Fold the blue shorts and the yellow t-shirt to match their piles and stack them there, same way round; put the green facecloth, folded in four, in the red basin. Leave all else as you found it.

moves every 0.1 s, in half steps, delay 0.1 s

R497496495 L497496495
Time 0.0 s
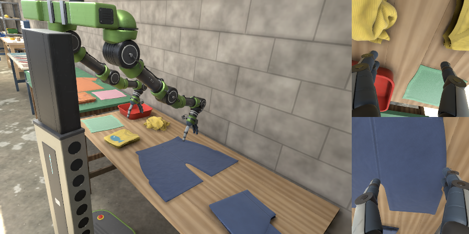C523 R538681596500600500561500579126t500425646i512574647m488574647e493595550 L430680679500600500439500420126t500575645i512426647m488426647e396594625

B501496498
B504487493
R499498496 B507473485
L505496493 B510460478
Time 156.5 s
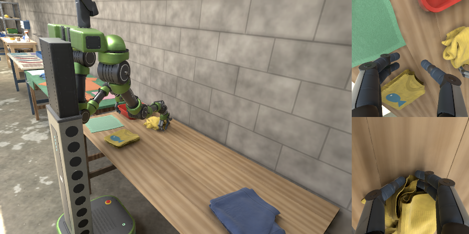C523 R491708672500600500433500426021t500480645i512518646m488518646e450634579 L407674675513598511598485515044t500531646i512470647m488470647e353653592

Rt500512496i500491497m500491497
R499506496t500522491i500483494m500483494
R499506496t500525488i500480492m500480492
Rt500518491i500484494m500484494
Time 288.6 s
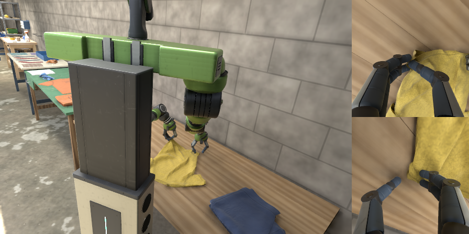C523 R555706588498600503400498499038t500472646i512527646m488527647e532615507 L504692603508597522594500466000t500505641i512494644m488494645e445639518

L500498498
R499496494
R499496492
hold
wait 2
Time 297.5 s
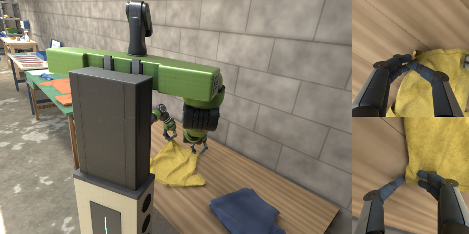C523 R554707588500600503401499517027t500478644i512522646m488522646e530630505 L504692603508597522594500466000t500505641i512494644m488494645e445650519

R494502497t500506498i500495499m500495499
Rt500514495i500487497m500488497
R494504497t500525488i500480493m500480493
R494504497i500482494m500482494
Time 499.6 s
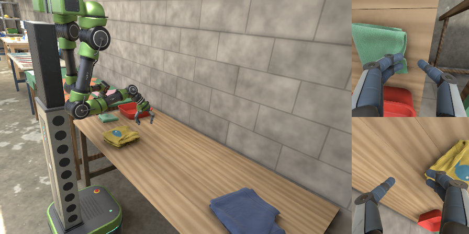C523 R459661598510599509401510500065t500458646i512540647m488541647e377615531 L352696727507599490441513580029t500524645i512477647m488477646e328621639

L501464492
L503472494
L501482496
hold
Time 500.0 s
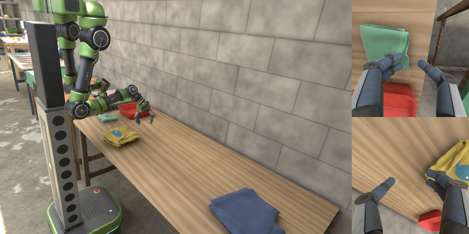C523 R459661598510599509401510500065t500458646i512540647m488541647e377615531 L353690726506599491441511580029t500524645i512477647m488477646e327621637

hold
hold
hold
L503498492502500502500t500502500i500499500m500498500
L510498485506500503500t500503500i500497500m500497500
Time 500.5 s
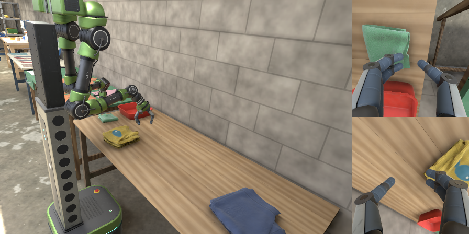C523 R459661598510599509401510500065t500458646i512540647m488541647e377615531 L353689726506599491441511580029t500524645i512477647m488477646e327621637

L518498474507500505500
L526496464509500505500t500503500i500497500m500497500
L531496454511500506500
L537496447513500508500t500503500i500497500m500497500
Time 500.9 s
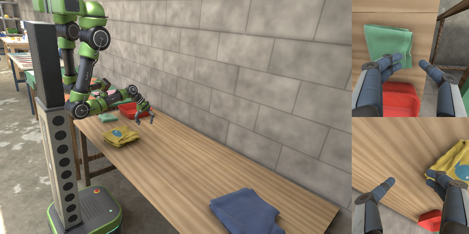C523 R459661598510599509401510500065t500458646i512540647m488541647e377615531 L355689723504600494441507580035t500527645i512474647m488475646e326621635

L541498442513500508500t500502500
L544500440513500508500t500503500i500497500m500497500
L544500438513500508500
L544502438513500508500t500502500i500497500m500497500
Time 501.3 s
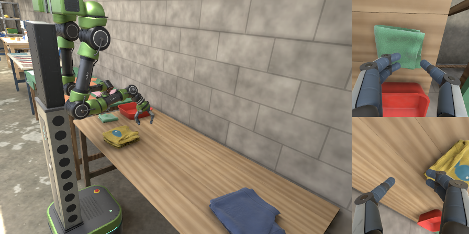C523 R459661598510599509401510500065t500458646i512540647m488541647e377615531 L361688715499600501441499581041t500530645i512472647m488472646e322620631

L546508436513500508500
L547516434513500508500t500501500
L546522436511502508500t500501500
L541528442511500508500
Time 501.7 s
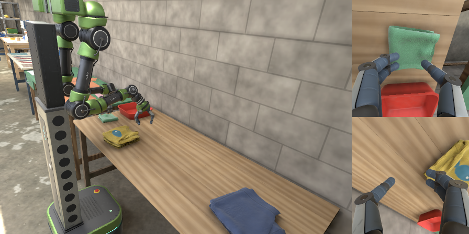C523 R459661598510599509401510500065t500458646i512540647m488541647e377615531 L368689705494600508441490580045t500532645i512469647m488469647e319620630

L531536454507500505500
L523542469505500505500
L513550480504500503500
L506552489504500503500
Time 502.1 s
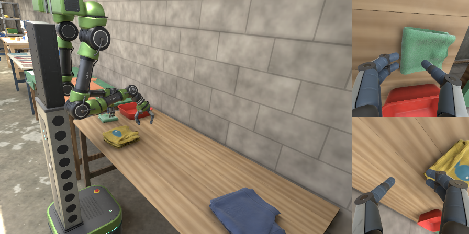C523 R459661598510599509401510500065t500458646i512540647m488541647e377615531 L374694698491599513442484580046t500532645i512469647m488469647e318620632

L503546492
L501536496
L500524498
hold
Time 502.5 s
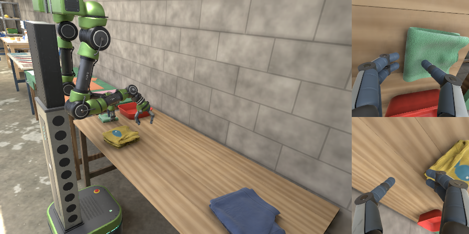C523 R459661598510599509401510500065t500458646i512540647m488541647e377615531 L375702697489598515442482579046t500532645i512469647m488469647e321620634

hold
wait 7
L498500500
L498502502
L498506502
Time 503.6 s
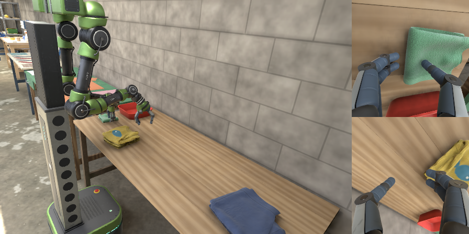C523 R459661598510599509401510500065t500458646i512540647m488541647e377615531 L375703697490598515442482579046t500532645i512469647m488469647e321621634

L498508502
hold
L500506500
L500506500
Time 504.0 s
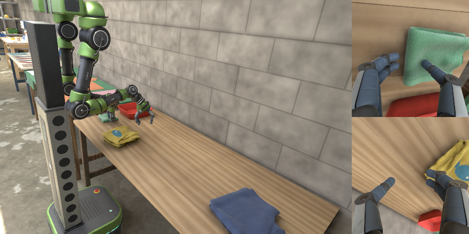C523 R459661598510599509401510500065t500458646i512540647m488541647e377615531 L375704697489598514442482579046t500532645i512469647m488469647e321621635

L498508500
hold
L498506502
L498506502
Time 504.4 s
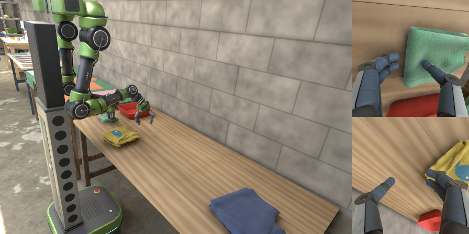C523 R459661598510599509401510500065t500458646i512540647m488541647e377615531 L375706697490598515442482579046t500532645i512469647m488469647e322621635

L498506502t500501500
L498506500
hold
L498506500
hold
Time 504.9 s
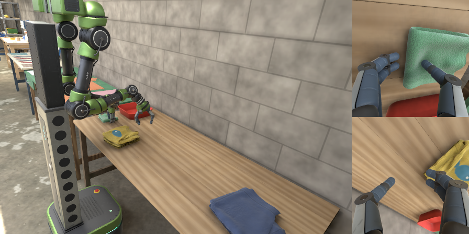C523 R459661598510599509401510500065t500458646i512540647m488541647e377615531 L375706697490598515442482579046t500532645i512469646m488469646e322621635

L498504502t500498500i500501500m500501500
L495504503t500494499i500504500m500504500
Lt500488497i500509498m500509498
L495504505t500481495i500515497m500515497
L495502503t500482495i500514497m500514497
L495502503t500506503i500496502m500496502
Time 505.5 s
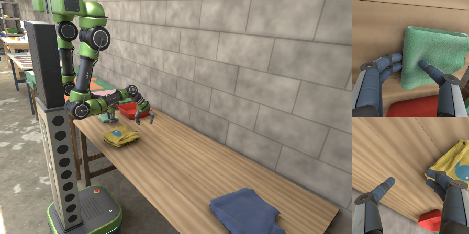C523 R459661598510599509401510500065t500458646i512540647m488541647e377615531 L374707698490598515442482579034t500526644i512475645m488475645e322621635

L495502503t500510504i500493503m500493503
L495502503t500513505i500491503m500491503
L493504505t500507503i500499501m500499501
L493504505t500505502
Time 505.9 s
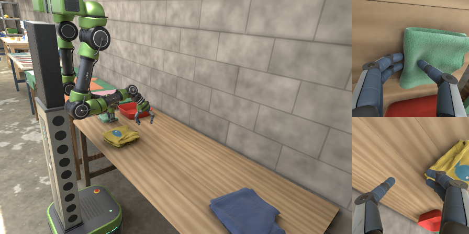C523 R459661598510599509401510500065t500458646i512540647m488541647e377615531 L374707698489598515442482579031t500524645i512476646m488476647e322621635

L493504505t500498500i500502500m500502500
L493504507t500491497i500506498m500507498
Lt500485495i500511497m500511497
L493502505t500479492i500516495m500516495
